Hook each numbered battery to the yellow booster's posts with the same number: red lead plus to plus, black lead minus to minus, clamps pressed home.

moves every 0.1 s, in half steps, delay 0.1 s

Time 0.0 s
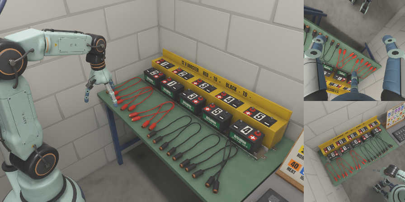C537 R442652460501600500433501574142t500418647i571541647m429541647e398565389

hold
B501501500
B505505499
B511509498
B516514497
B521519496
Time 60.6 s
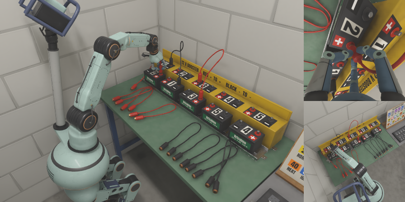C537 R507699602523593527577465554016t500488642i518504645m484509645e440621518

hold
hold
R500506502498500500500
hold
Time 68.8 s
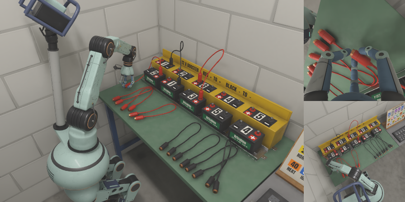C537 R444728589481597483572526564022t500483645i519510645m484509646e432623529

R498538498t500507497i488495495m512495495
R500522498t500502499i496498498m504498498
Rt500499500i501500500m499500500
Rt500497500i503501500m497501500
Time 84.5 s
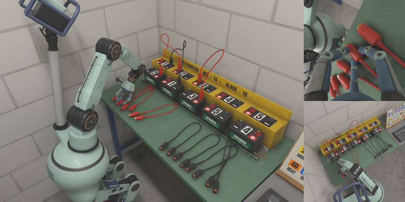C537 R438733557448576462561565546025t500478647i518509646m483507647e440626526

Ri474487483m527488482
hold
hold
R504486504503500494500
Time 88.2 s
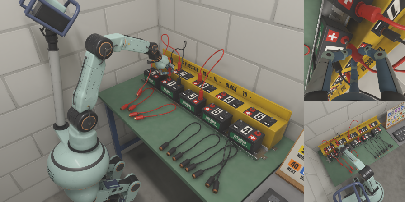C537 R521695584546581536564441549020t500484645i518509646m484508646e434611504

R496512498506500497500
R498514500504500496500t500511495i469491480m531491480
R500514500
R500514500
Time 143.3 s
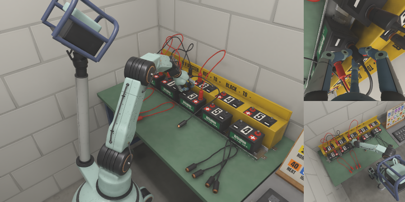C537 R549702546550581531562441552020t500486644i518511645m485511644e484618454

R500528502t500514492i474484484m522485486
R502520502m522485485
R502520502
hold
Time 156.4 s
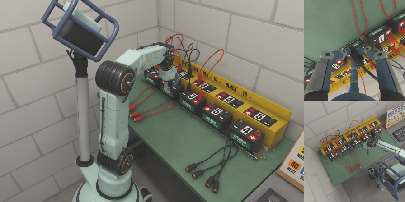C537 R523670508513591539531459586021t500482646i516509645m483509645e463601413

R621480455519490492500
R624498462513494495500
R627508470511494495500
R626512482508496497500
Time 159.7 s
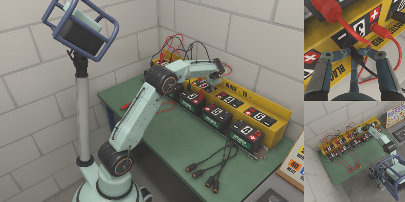C537 R583692539517575563518434573021t500482646i516509645m483509645e505626448

R500508500
R500516500
R500522500
R500524500
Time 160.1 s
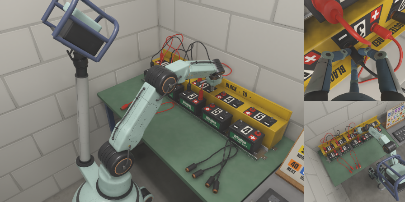C537 R583694539518575564518434573021t500483645i516510645m483510645e505627448

R498526500
R500530502
hold
hold
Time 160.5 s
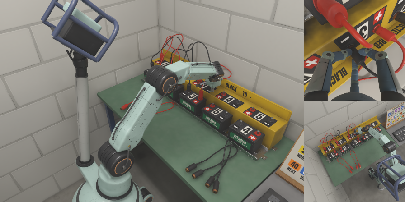C537 R583696539518575564518433572021t500485644i516512645m483512645e505627448

hold
hold
R500510502i476483484m526483483
R500500500498500500500t500512493i481485488m521485487
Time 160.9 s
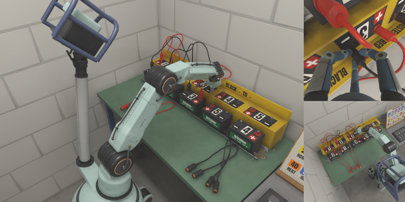C537 R583696539518575564518434573021t500485644i516512645m483512645e505627448

R500494500500500498500t500501498i493493496m509493495
R498490500t500492502i504500501m498500501
R498478498t500491501i506502501m495502501
R498462496t500492502i506503502m495503501
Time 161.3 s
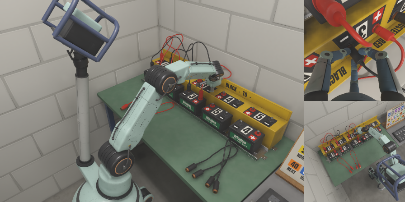C537 R583692539518575564517433573031t500476646i520512646m479511646e504626448

R495444485t500496501i505502502
R493434469500498502500i504501501m499501500
R486432436t500501500
R481440408500498504500m501500500
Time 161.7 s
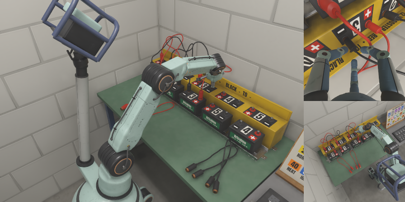C537 R581680531517575564517433573037t500474647i524513647m477513647e499620442

R480454390496498504500i499500500
R477468383492500503500
R454484395483502504500i498499500
R426496416473504507500t500496500i502502500m496502500
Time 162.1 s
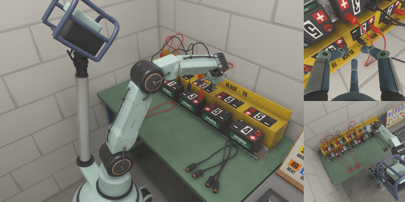C537 R574673507516579560519438576036t500475647i523513647m478513647e488610430

R400508450465512511500
R385518479458520514500m497502500
R386524497456524518500
R391526508456528518500
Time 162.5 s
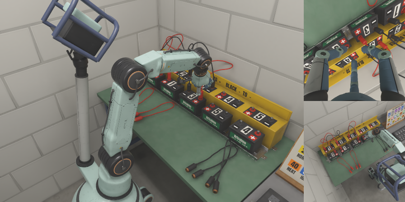C537 R551676500513593534535464586043t500471647i525515647m474515647e475605425

R394528512456530520500
R396532516460530522500
R400538518463532525500
R402544521465534525500
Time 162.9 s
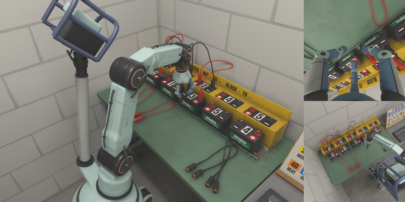C537 R528683502502600503558496581043t500471647i525515647m474515647e476606431

R403550525469536525500
R407554529473538528500
R409560529475540530500
R411564530477540530500
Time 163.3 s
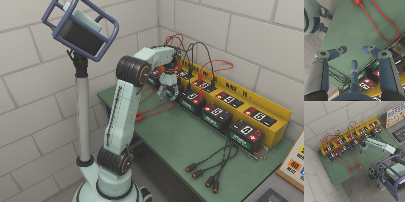C537 R507694507481597485577524559043t500471647i525515647m474515647e480611442

R411570530481538530500
R413574528483538533500
R419574522487536531500
R428572519489532529500
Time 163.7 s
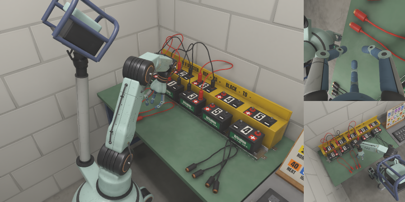C537 R488710513455587481581548532043t500471647i525515647m474515647e483617453

R447558513494522522500
R467540509497514514500
R483522504499508508500
hold
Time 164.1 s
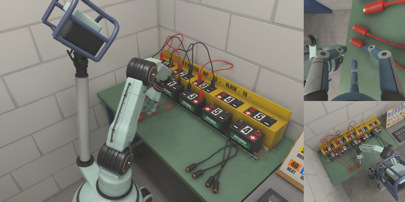C537 R479719515443581484578559520043t500471647i525515647m474515647e485621458

hold
hold
hold
R490504499500494502500
R478512498499488506500
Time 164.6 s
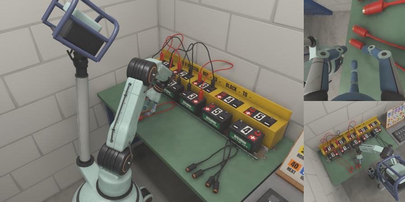C537 R479719515443581485578559521043t500471647i525515647m474515647e485621458

R470528499497482508500
R466544499497478508500
R476546500497486506500
R492540501
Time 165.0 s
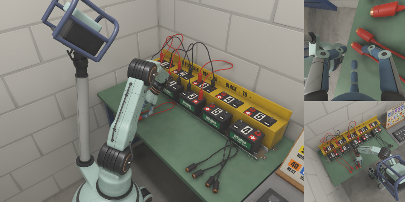C537 R472726514441577475571564530043t500471647i525515647m474515647e486626465

R500534500
R500530500t500507500i494496500m505497500
R500520502500498500500t500513500i489493500m511494500
R500508502500494500500t500513500i489494500m511494500
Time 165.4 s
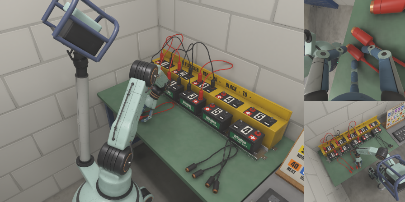C537 R472733515441577475570564530036t500474647i523512647m476513647e487629468

R498504502500494500500t500506500m511495500
R498506502500494500500t500507497i493497496m505497497
R498508502500494500500t500509495i491495494m507496495
R496508502500494498500i490495494m508496494
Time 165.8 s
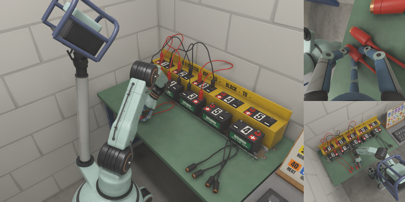C537 R472733515442576472569565533026t500478648i517509647m482509648e487631469

Rt500511495m510496495
Rt500512495i490495495m511496495
Rt500513495i489494494m512496494
Ri488493494m513495494
Rt500514494i487493493m514494493
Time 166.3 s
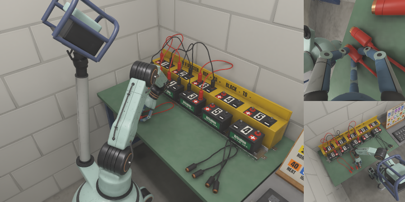C537 R472733515442576471568565535025t500478647i516509646m482509646e486631469

hold
R500502500t500516493i485492492m516493492
R504484502503500494500t500517493i484491491m517493492
R508464501507500487500i483490491m518492491
R516448483514498475500i481490489m520490489
R526442460520496464500t500511495i480491489
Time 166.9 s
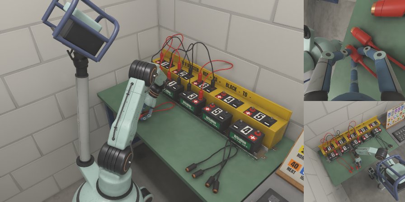C537 R473728515448581473572559537021t500484645i517508646m482510646e483624463

R541450430522494460500t500512495i479490488m521489488
R557462407522492460500t500513494i477490487m523488487
R572474400517494466500t500512494i478491488m521489488
R580482401515494471500t500514493i476490486m524488486
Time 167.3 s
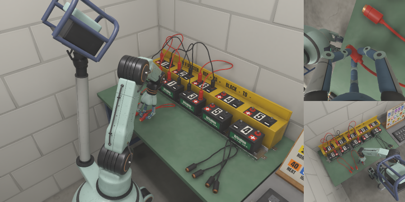C537 R486718496477597488584526548020t500484645i516508646m482509646e476608437

R584490404512494479500t500515492i474489484m526487484
R583492406508496483500t500516492i473489483m527487483
R585494406506496484500t500517491i472488482m528486482
R587496406505496486500t500516491i472489482
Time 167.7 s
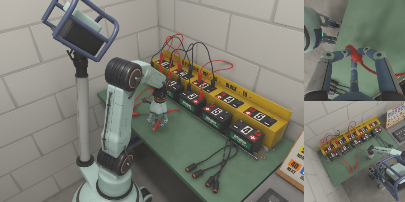C537 R503716478490599495584511552020t500484645i516508646m482509646e469603421

R585496406505498488500
R587496406505498488500
R587498406505498488500
R587498406505498488500
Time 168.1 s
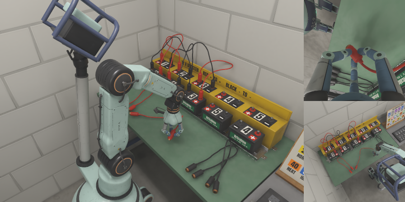C537 R522716457498600500584502555020t500485645i516508646m482509646e464602418

R588496404505498488500t500515492i471489481m529487482
R589494406507496487500
R590492404510496483500
R589492408512498479500
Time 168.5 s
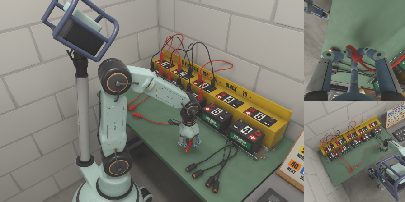C537 R541714437507600506582491557020t500485645i516508646m482510646e466602420

R597486427517496471500i470490481m528487482
R609480448523496466500
R617476475526496464500
R622472502524496464500t500514493m528488483
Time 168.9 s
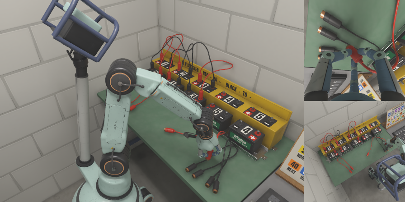C537 R563711423527594521576466556020t500485645i515509646m482510646e476604420

R620464522519498470500
R617458533516500477500
R612454549511500485500
R607454560509500489500t500513493i470490480
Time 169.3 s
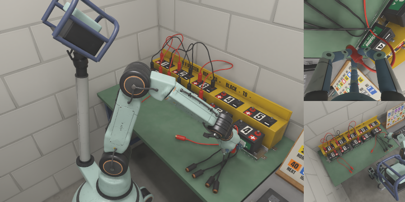C537 R591701430544583534566445551020t500485645i515509646m482510646e488608419

R600458568
R594466569
R586482567
R575496559
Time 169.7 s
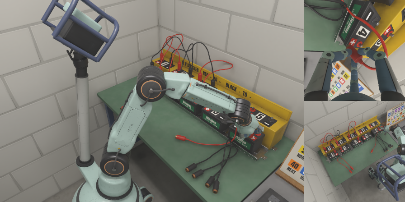C537 R610694442546582535565442550020t500485645i515509646m482510646e501614421

R558504546t500512494i470491480m529489482
R539506532
R521504516t500518490i474485483m527485483
R506502505
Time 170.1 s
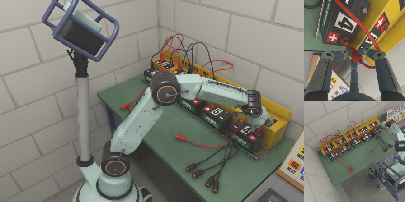C537 R621695451546581536565442550020t500485645i516508645m482510646e509620423

hold
hold
hold
hold
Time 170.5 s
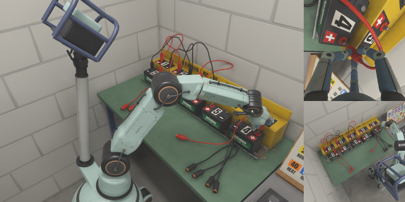C537 R621695451546581536564441549019t500485645i516507646m483510646e508620423

R498500498504500502500
R497502494507500507500
R495508491509502509500
R495512493507500507500
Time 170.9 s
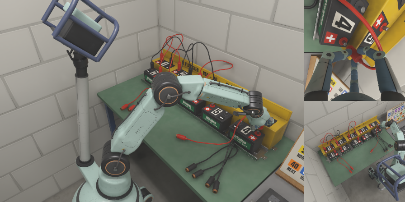C537 R620695450544581539566442547019t500485645i516507646m483510646e509620422

R496514498504500504500
R498514500
R500514500
R500514500
